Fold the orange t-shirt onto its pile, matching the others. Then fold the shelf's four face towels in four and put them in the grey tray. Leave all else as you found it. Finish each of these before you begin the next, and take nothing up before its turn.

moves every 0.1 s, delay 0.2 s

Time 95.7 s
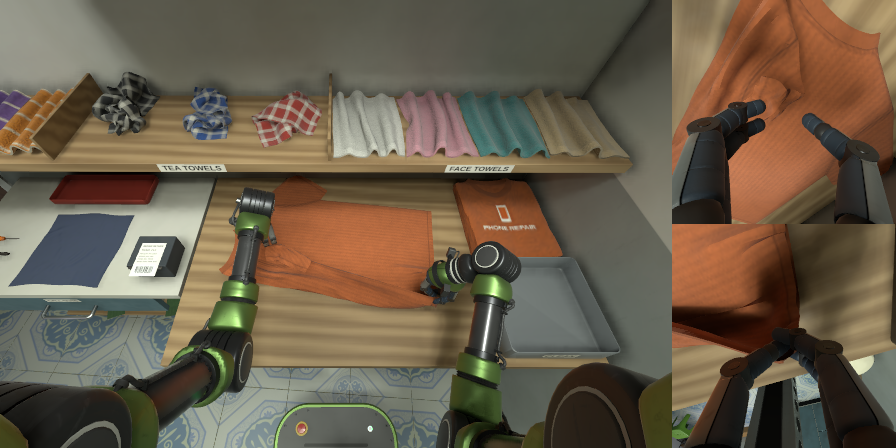C555 R568700332500600500595500470000t500500644i512496643m488506648e557658245 L448700384500600500460500592040t500529645i512472646m488472646e449650281 E500554

R491518480
R492519482500503500500
R492520484500503500500
R493518486
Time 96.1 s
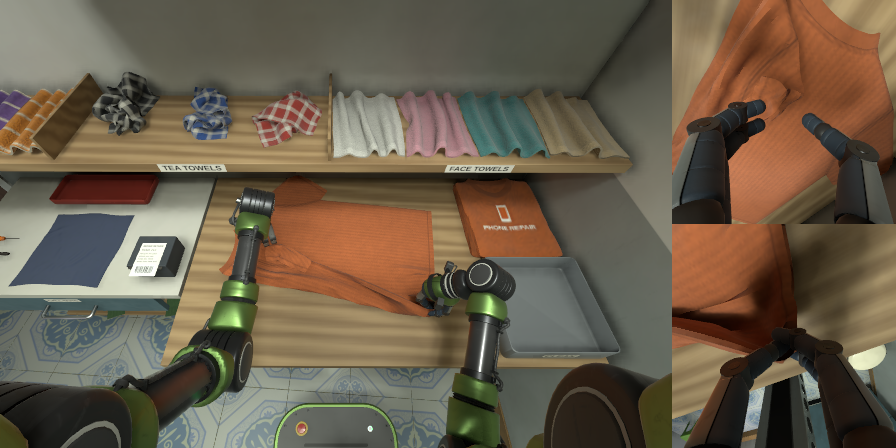C555 R565705326500600500593500464000t500500644i512496643m488506648e555658239 L448700384500600500460500592040t500529645i512472646m488472646e449650281 E500554

R494515490
R496511493500501500500
R498505498
R501499502
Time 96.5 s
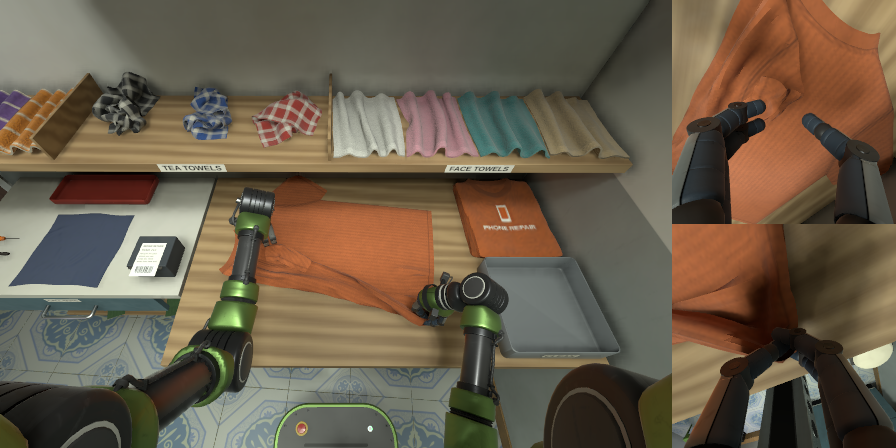C555 R563711322500600500592500462000t500500644i512496643m488506648e553657233 L448700384500600500460500592040t500529645i512472646m488472646e449650281 E500554

R503493507
R505490512
R507488517
R508487520
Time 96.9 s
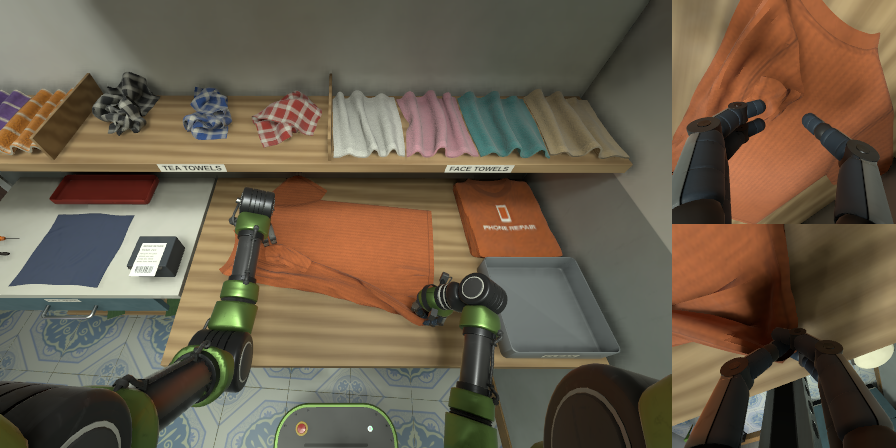C555 R563711323500600500592500461000t500500644i512496643m488506648e554657233 L448700384500600500460500592040t500529645i512472646m488472646e449650281 E500554

R509488522
R510491523
R510495524
R510498525500499500500
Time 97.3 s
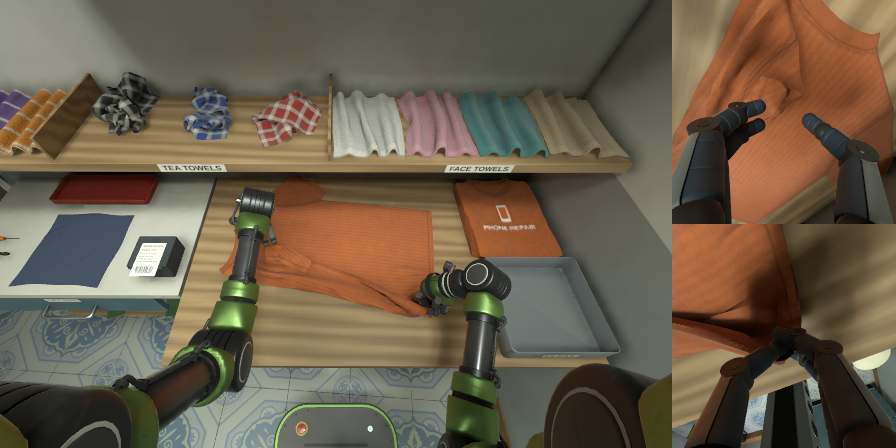C555 R566707331500600500592500461000t500500644i512496643m488506648e556658242 L448700384500600500460500592040t500529645i512472646m488472646e449650281 E500554

R509501526501498500500
R509503527501497500500
R509505527
R509507526500497500500
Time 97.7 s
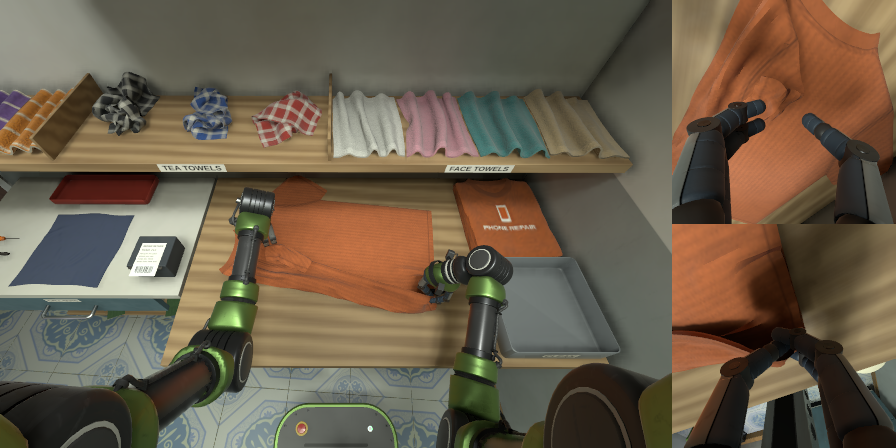C555 R569707339500600500593500463000t500500644i512496643m488506648e559658250 L448700384500600500460500592040t500529645i512472646m488472646e449650281 E500554

R508508524
R507510523500497500500
R506512522500497500500
R505515521500496500500
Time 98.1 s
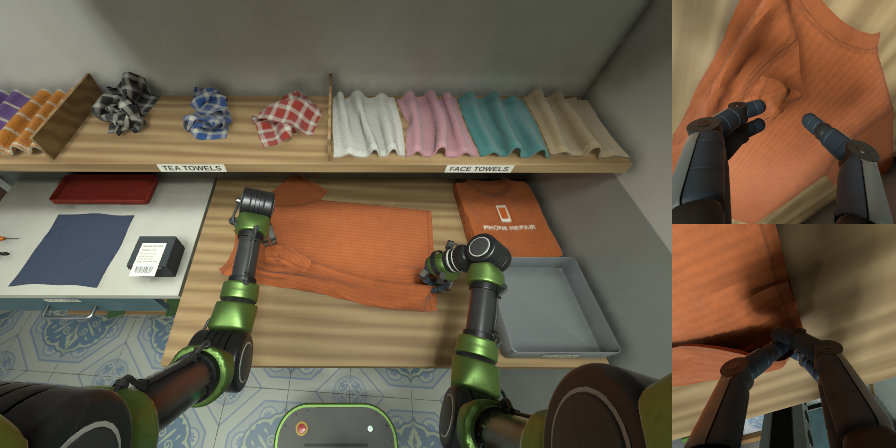C555 R572710347500600500594500466000t500500644i512496643m488506648e562657259 L448700384500600500460500592040t500529645i512472646m488472646e449650281 E500554

R504516518
R503516514501497499500
R502513511501498499500
R501510507
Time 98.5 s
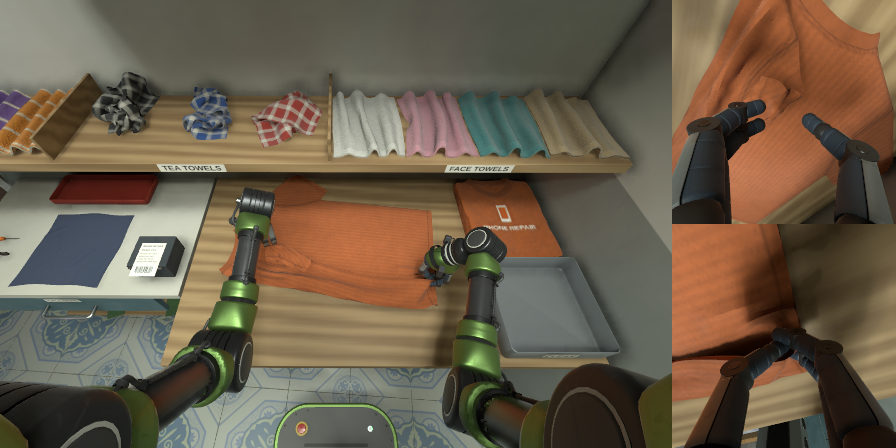C555 R574715354500600500595500469000t500500644i512496643m488506648e564655266 L448700384500600500460500592040t500529645i512472646m488472646e449650281 E500554

R501505504500499500500
hold
R500501500
hold
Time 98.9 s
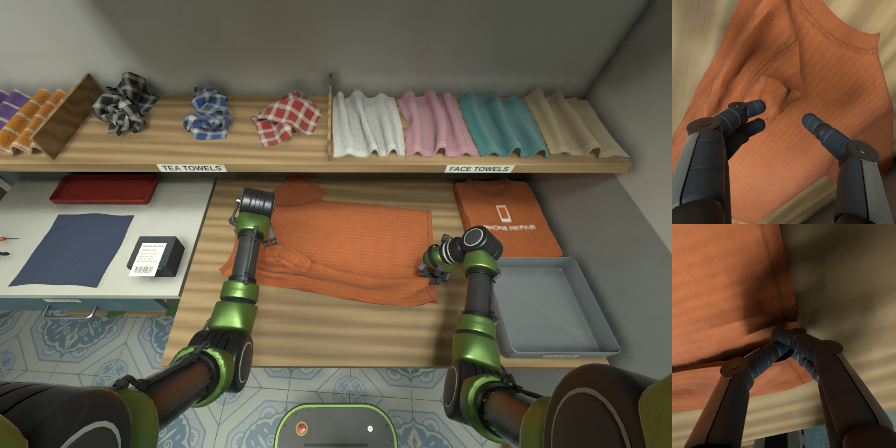C555 R574717356500600500596500470000t500500644i512496643m488506648e565655268 L448700383500600500460500592040t500529645i512472646m488472646e449650281 E500554

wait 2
Rt500529478i500482488m500469481
Rt500518487i500493494m500480488
Rt500492498i500515501m500503496
Rt500478501i500530503m500517498
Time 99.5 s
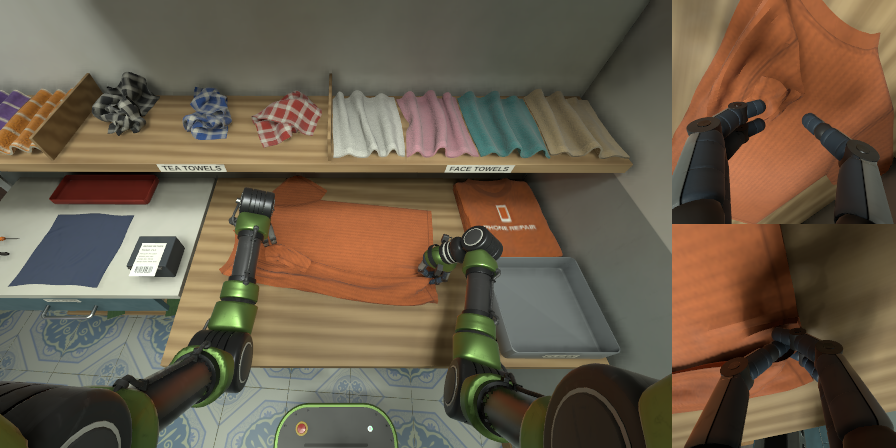C555 R574718356500600500596500471000t500500644i512496643m488506648e565655268 L448700383500600500460500592040t500529645i512472646m488472646e449650281 E500554

Rt500473503m500521500
Rt500470503i500524504m500522500
Rt500486501m500511500
Rt500496500m500504500
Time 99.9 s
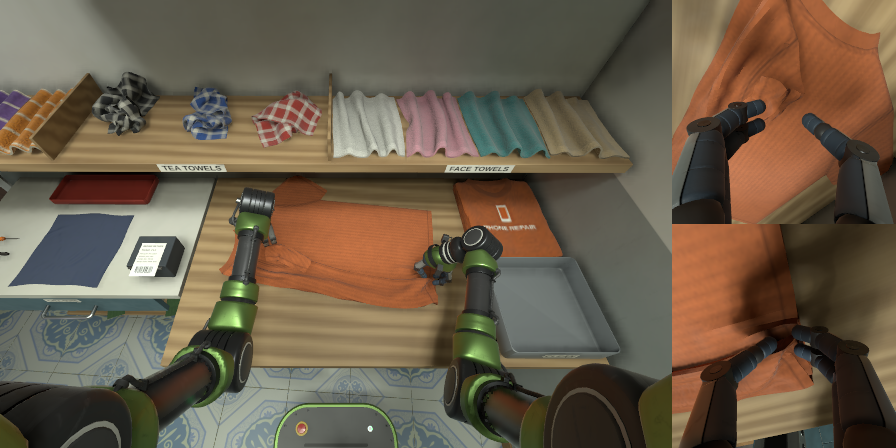C555 R574718356500600500596500471032t500475645i512523646m488525647e565655268 L448700384500600500460500592040t500529645i512472646m488472646e449650281 E500554

Rm500499500
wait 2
R500498499
hold
R500497499
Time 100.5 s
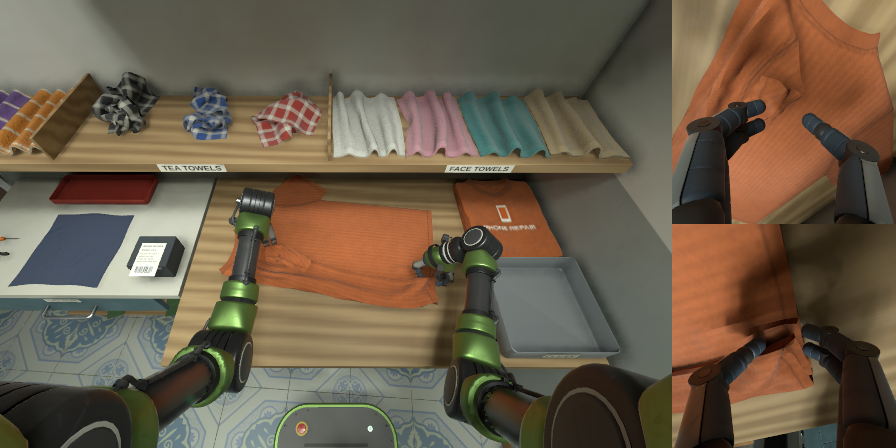C555 R574718356500600500596500471040t500471645i512527646m488528646e565655268 L448700384500600500460500592040t500529645i512472646m488472646e449650281 E500554

R499496499
R499495500
R500493500
R500490501
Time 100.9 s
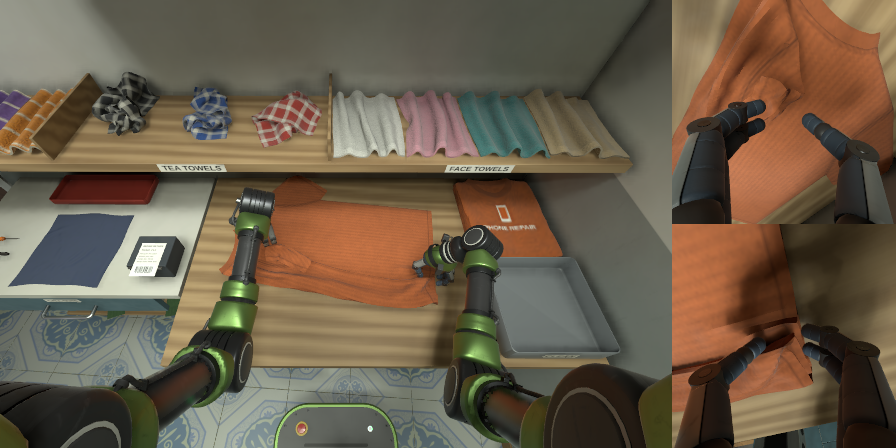C555 R574717356500600500596500471040t500471645i512527646m488528646e565655268 L448700383500600500460500592040t500529645i512472646m488472646e449650281 E500554

R500486502
R500484503
R500482504
R501481505
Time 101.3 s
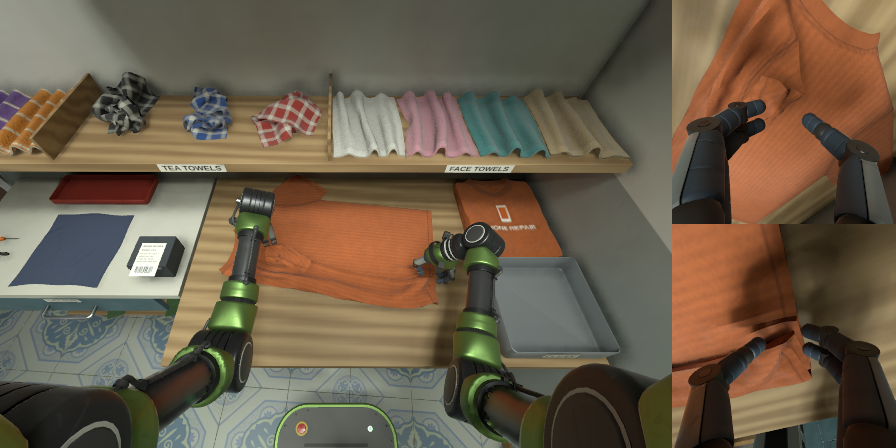C555 R574713357500600500596500471040t500471645i512527646m488528646e565655269 L448700383500600500460500592040t500529645i512472646m488472646e449650281 E500554

R501481506
R501482506
R500485506
R500490503
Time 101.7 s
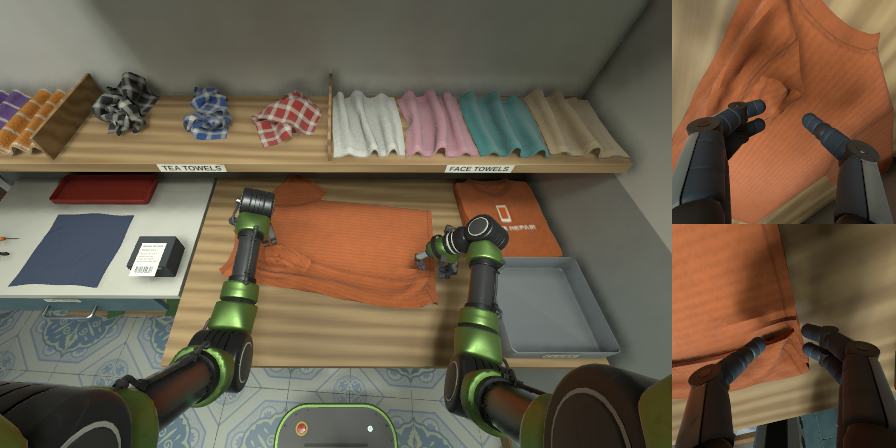C555 R574708359500600500596500471040t500471645i512527646m488528646e565654271 L448700384500600500460500592040t500529645i512472646m488472646e449650281 E500554

R500494501
R500497500
hold
hold
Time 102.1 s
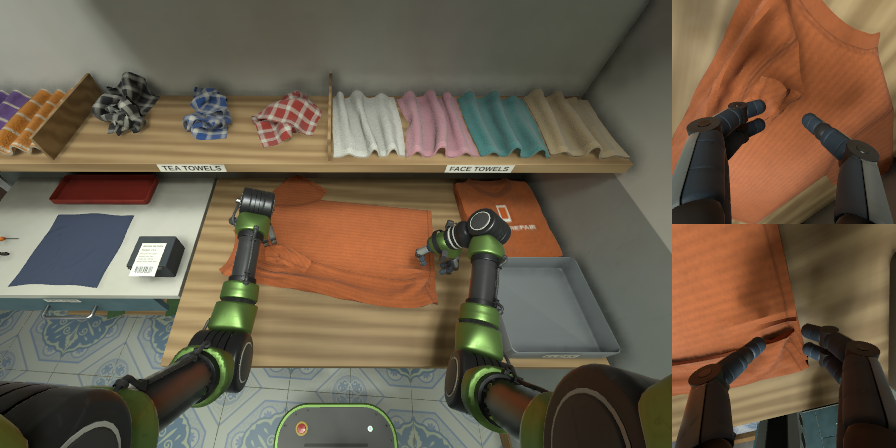C555 R574705360500600500596500471040t500471645i512527646m488528646e566654272 L448700383500600500460500592040t500529645i512472646m488472646e449650281 E500554

hold
R500497503502499500500 L501498503502501500500t500504500i500496500m500496500
R501495506505499499500 L503496507505501500500
R502491512508498498500 L506493513508502500500
R503489516511497498500 L508491517512503500500
R504485522514495497500 L511489523515504499500
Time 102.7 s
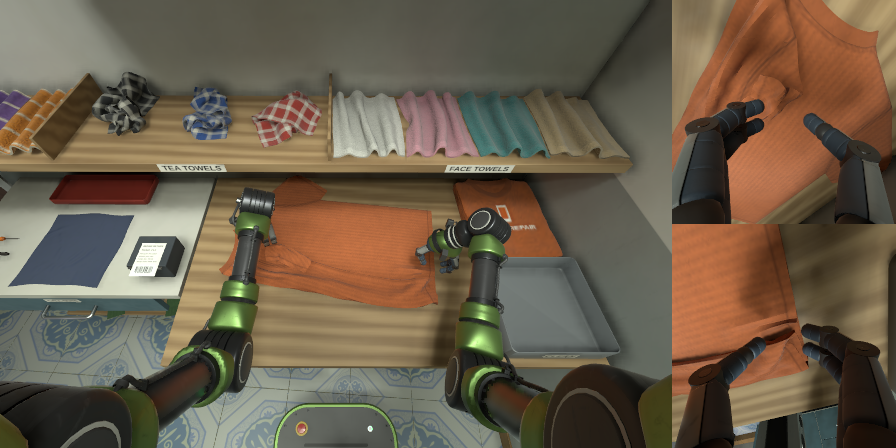C555 R575704361501600503596500471040t500471645i512527646m488528646e566654272 L448699385500600503461497592046t500532645i512469646m488469646e449650281 E500554

R505482527517494496500 L513488528519504499500
R506481530519494496500 L515486532521504498500
R506480531519494496500 L516486533521505499500
R506480531519494496500 L515486533522505499500
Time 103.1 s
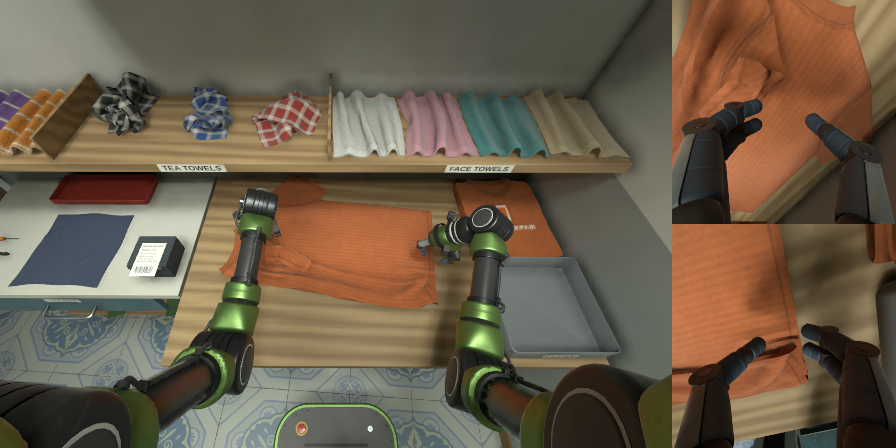C555 R576700369503598518597501476040t500471645i512527646m488528646e566653272 L451696393501598519465482592047t500533645i512468646m488468646e450651280 E500554

R506480531519494496500 L515486532522505499500
R505482528518494496500 L513487529520504499500
R505484524516495497500 L512489525517504499500
R504488518513496497500 L510491520514503499500
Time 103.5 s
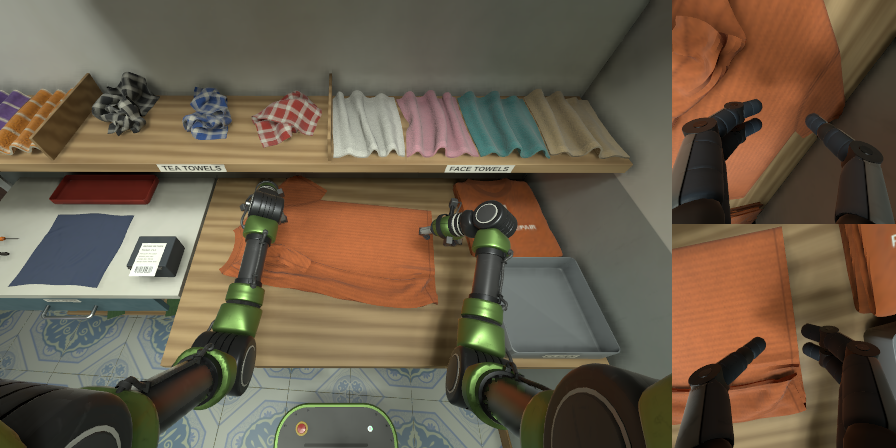C555 R578694378505593536598501482040t500471645i512527646m488528646e566653273 L456692403503592539468464588048t500533645i512468646m488468646e450651280 E500554

R503491514509497498500 L507493515510502499500
R501494508506498499500 L504495509507501499500
hold
hold
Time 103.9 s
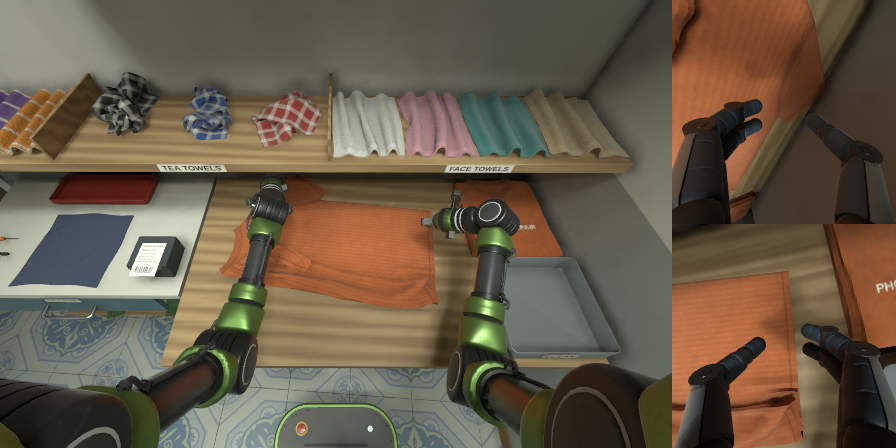C555 R579690386506586551599500488040t500471645i512527646m488528646e567653274 L459689412506584554471450581048t500533645i512468646m488468646e451650281 E500554

hold
hold
L500500499
R500503499e500504502 L500504499e500504502
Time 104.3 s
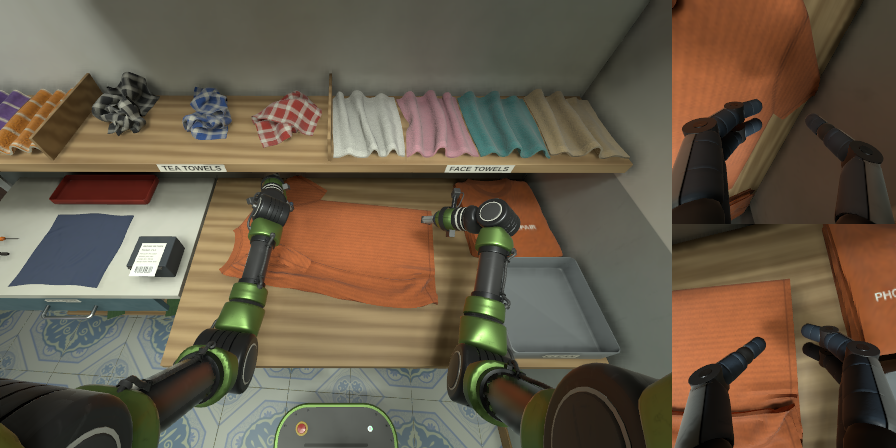C555 R579689387506585552599500488040t500471645i512527646m488528646e567653274 L460688412506583556471448580048t500533645i512468646m488468646e451650281 E500554

R500511499e500511502 L500511499e500511502
R500520499e500519502 L499520499e500519502
R499528499e500525501 L499528499e500524502
R499532499e500527501 L499531499e500527502
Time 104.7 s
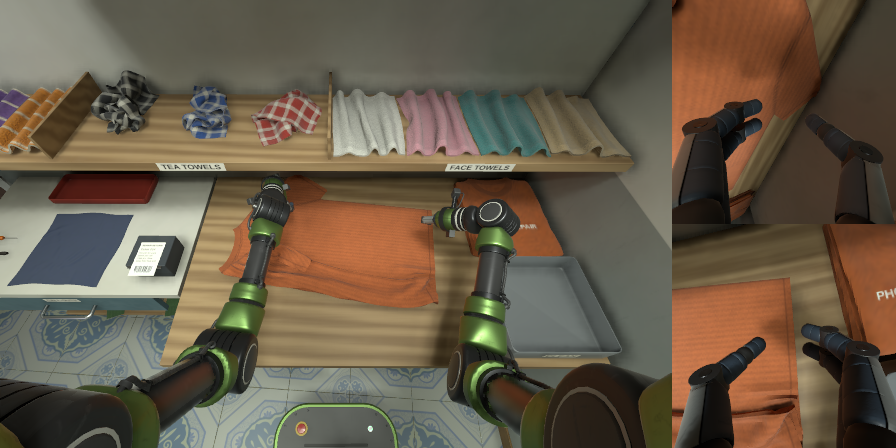C555 R579691387506585552599500488040t500471645i512527646m488528646e567654274 L460690413506583556471448580048t500533645i512468646m488468646e451652281 E500554

R499531499e500528501 L500530499e500527502
R500529499e500528501 L500528499e500527502
R500527499e500528502 L500527499e500527502
R500527499e500528502 L500527499e500527502
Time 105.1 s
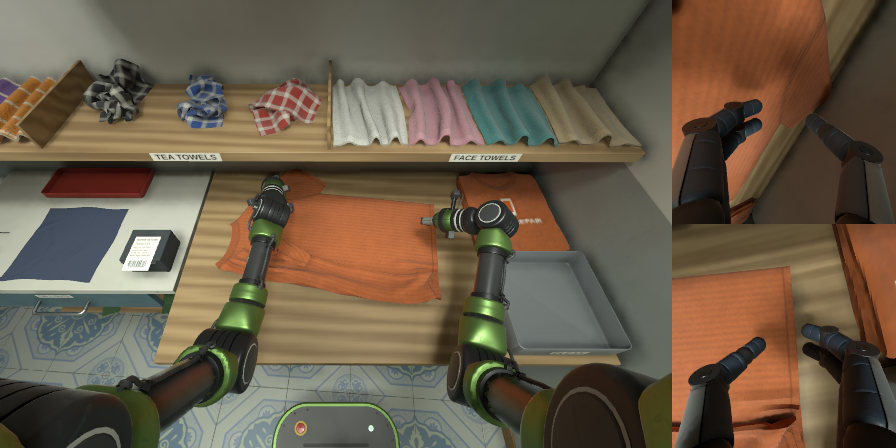C555 R573698386506585552599500488040t500471645i512527646m488528646e560660273 L454697412507583556472448580048t500533645i512468646m488468646e445657280 E500554

R500526499e500528502 L500527499e500527502
R500524499e500527502 L499524499e500527502
R499517499e500525502 L499518499e500525502
hold
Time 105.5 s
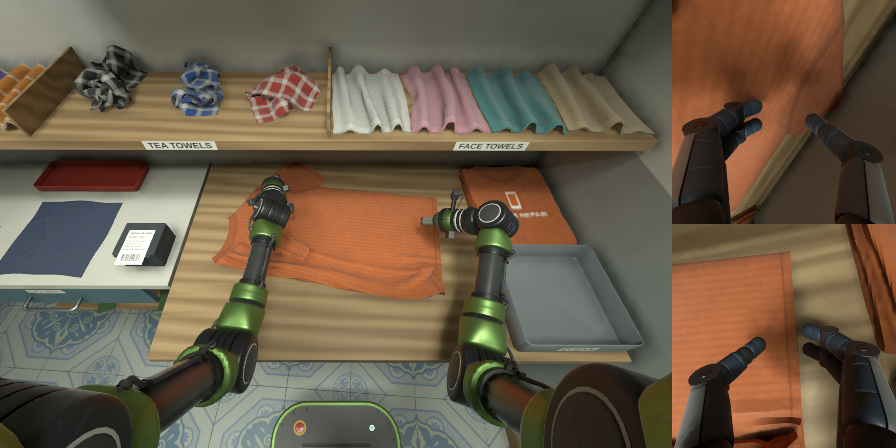C554 R574695387507585552599500486040t500471645i512527646m488528646e559657274 L455694415508583556473448581048t500533645i512468646m488468646e444655284 E500554

hold
R500500499
hold
L500500499
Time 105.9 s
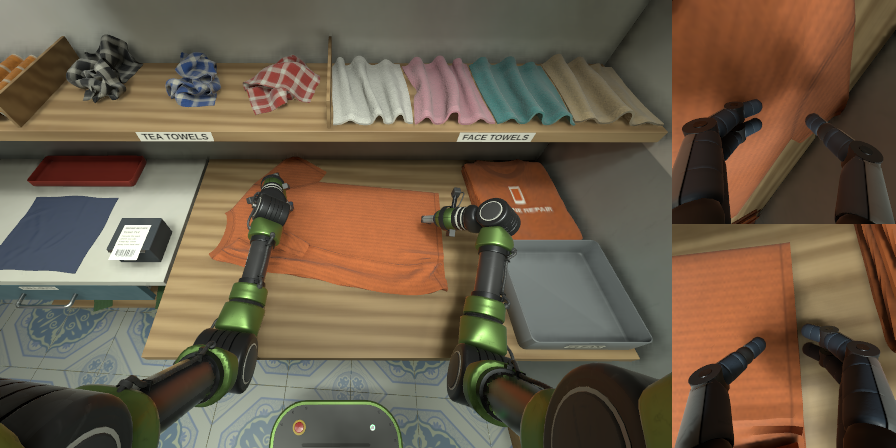C555 R577688385506585552599500488040t500471645i512527646m488528646e565652272 L458687410506583556471448580048t500533645i512468646m488468646e449650279 E500554

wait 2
B502500500
B509500500
B521500500
B534500500
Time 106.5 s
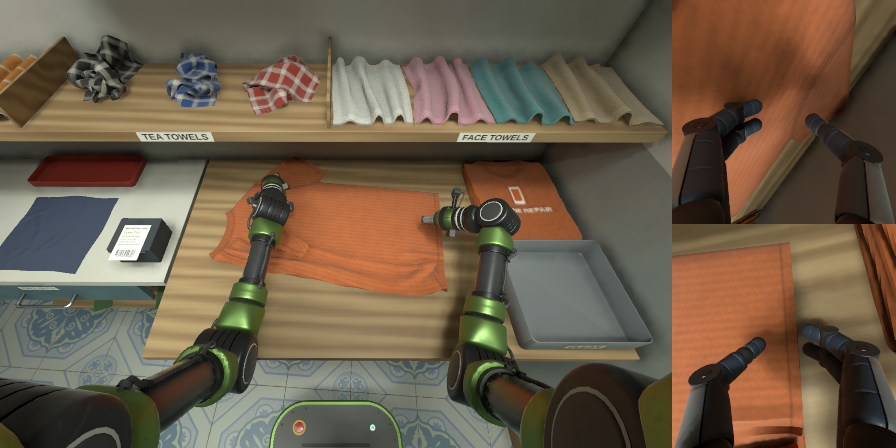C555 R577688386506585553599500488040t500471645i512527646m488528646e565652273 L458687411506582556471448580048t500533645i512468646m488468646e449650280 E500554

B543500500
B548500500
B549500501
B546500501
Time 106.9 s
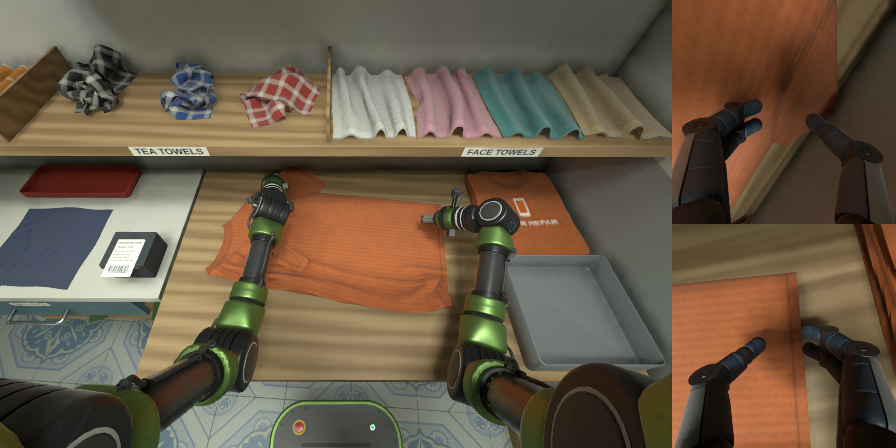C555 R583692391505585552599500489040t500471645i512527646m488528646e571655278 L463691416506583556470448580048t500533645i512468646m488468646e455652284 E500554

B538500500
B528500500
B517500500
hold
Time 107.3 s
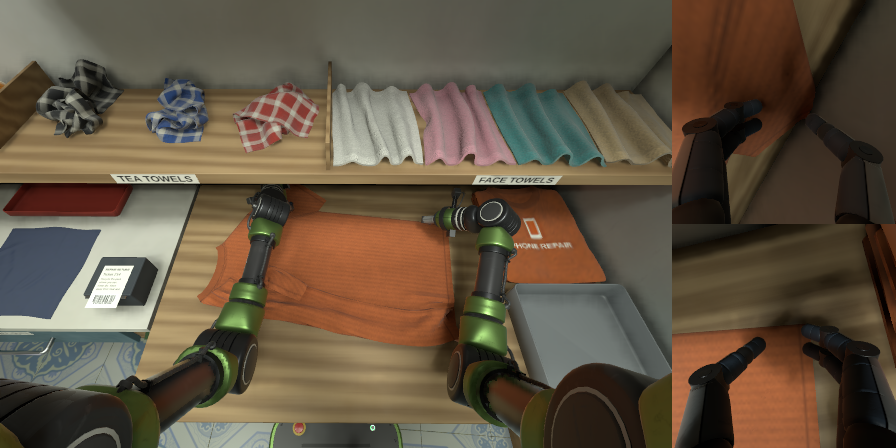C555 R580693386506585552599500488040t500471645i512527646m488528646e567657272 L460692412507583556471448581048t500533645i512468646m488468646e451654279 E500554

hold
hold
hold
hold
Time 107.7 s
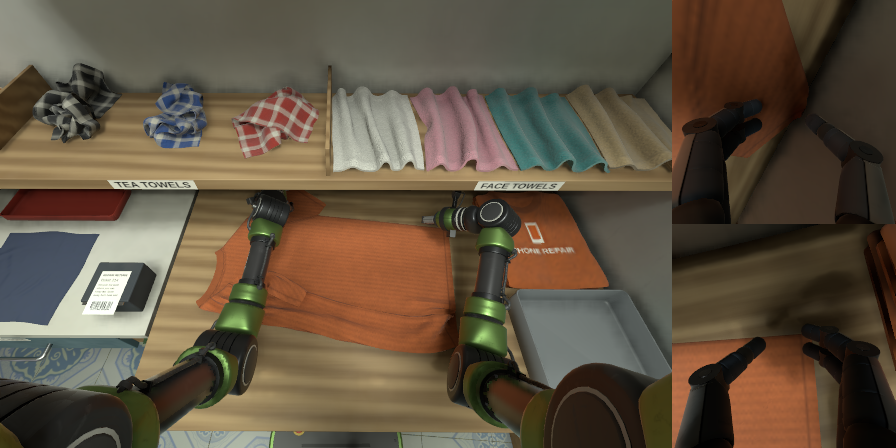C555 R577687385506585552599500488040t500471645i512527646m488528646e564651272 L458686411507583556471448580048t500533645i512468646m488468646e449649279 E500554

hold
hold
hold
hold
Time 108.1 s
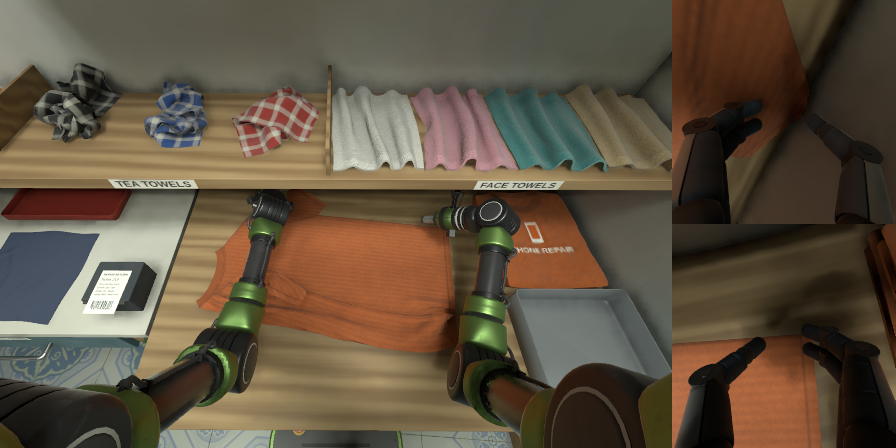C555 R577688386506585552599500488040t500471645i512527646m488528646e564651273 L458687412507583556471448580048t500533645i512468646m488468646e449649280 E500554

hold
hold
hold
hold
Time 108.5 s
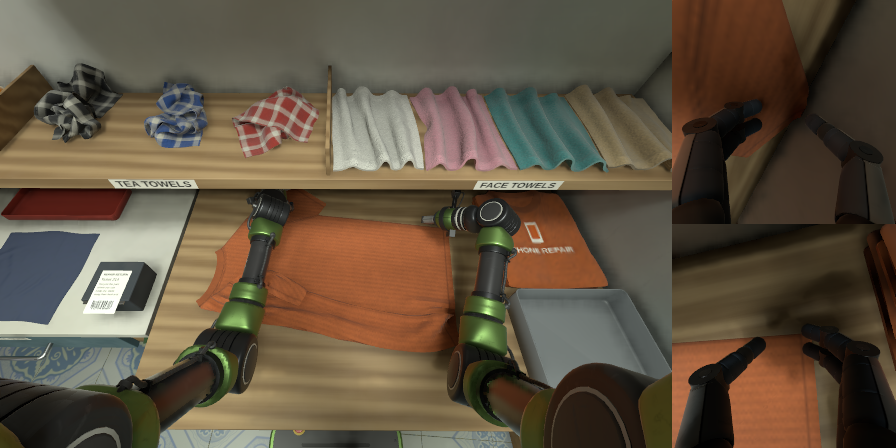C554 R577688386506585552599500488040t500471645i512527646m488528646e564651273 L458687412507583556471448580048t500533645i512468646m488468646e449649281 E500554

R500499499498500500500 L499500499498500500500
R500500498496500500500 L499500499495500501500
R499501499493500501500 L500501499492500501500
R499502499490500501500 L500502500489500501500
